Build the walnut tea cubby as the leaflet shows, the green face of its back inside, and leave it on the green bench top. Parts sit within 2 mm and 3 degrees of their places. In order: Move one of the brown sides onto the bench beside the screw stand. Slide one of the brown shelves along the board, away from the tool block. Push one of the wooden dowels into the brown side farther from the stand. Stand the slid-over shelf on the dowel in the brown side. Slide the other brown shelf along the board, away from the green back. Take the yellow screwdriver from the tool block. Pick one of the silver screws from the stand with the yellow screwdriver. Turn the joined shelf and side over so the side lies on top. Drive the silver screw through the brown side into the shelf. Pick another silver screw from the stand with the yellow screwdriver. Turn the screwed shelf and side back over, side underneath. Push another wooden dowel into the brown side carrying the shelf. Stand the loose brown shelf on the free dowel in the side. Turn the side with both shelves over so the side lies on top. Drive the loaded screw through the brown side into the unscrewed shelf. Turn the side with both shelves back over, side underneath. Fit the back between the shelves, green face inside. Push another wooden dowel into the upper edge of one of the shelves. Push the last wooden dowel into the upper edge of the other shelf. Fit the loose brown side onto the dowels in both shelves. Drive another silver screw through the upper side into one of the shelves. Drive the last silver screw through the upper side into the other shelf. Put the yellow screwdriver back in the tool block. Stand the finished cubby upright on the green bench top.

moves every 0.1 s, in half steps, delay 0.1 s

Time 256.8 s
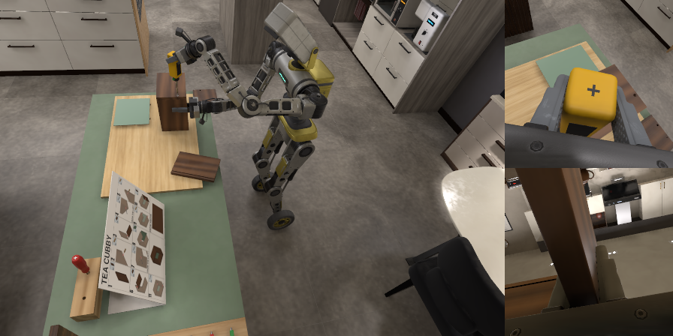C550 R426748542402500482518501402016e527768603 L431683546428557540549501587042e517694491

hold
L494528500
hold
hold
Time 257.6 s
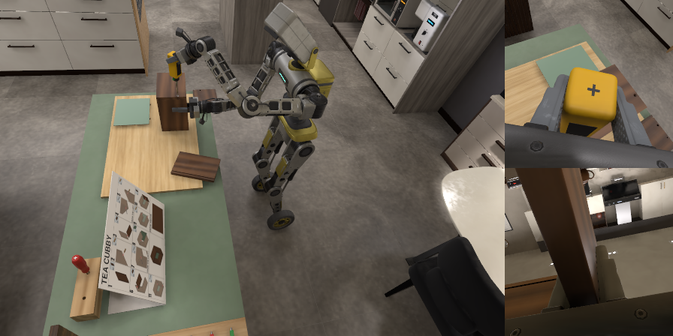C550 R426748542402500482518501402016e527768603 L431683546428557540549501587042e517695490

hold
hold
L494528500
hold
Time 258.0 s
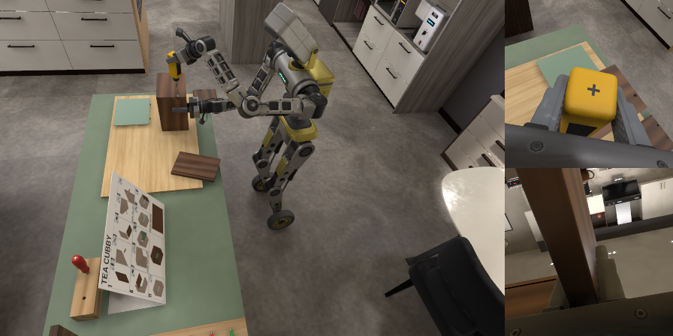C550 R426748542402500482518501402016e527768603 L431683546428557540549501587042e517695490

hold
L492530500
L492532500
hold
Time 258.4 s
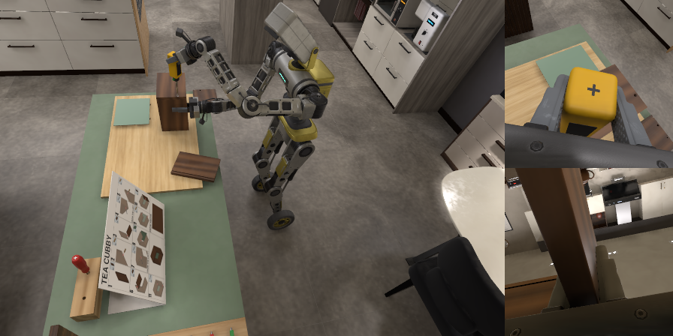C550 R426748542402500482518501402016e527768603 L431683546428557540549501587042e517695490

hold
hold
hold
R498502496501496499500 L493532502
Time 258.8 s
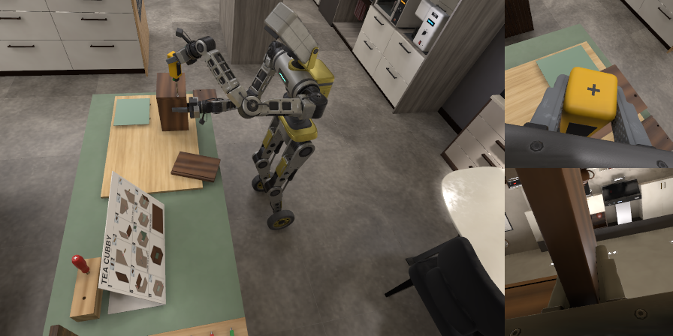C550 R426748542402500482518501402016e527768603 L431683546428557539548501588042e517695490

hold
hold
hold
hold
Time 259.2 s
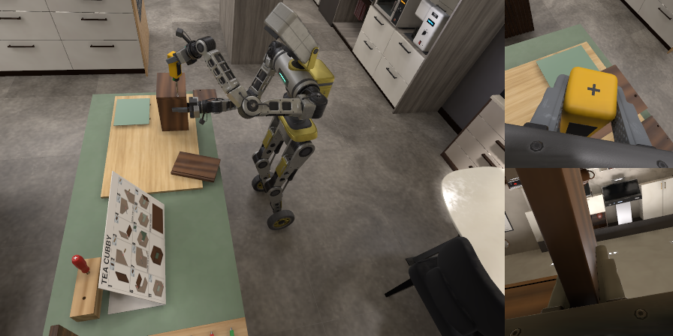C550 R426748543402500482518501402016e527768603 L431683546428557539548501588042e517695490

hold
hold
hold
hold
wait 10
